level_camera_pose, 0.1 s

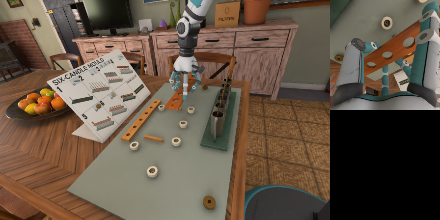R 48 348 677, -11 99 -1, -91 -10 40, 55, tips 0 -35 147, 104 -36 136, 20 30 147, -20 30 147, -102 -35 138. Base. Camera 455, -7 56 83, 99 12 0
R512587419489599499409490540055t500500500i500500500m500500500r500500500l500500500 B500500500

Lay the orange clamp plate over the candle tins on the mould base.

R520580411490599500409491540041t500509497i495504504m497490497r504491497l503503502
